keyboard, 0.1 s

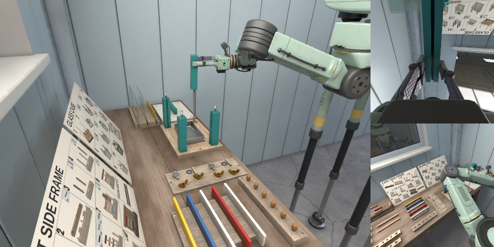R 45 211 1020, -100 0 -10, 10 1 -100, 29. Base. Camera 1252, 0 45 89, 100 1 0

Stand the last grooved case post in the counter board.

> f2 x29
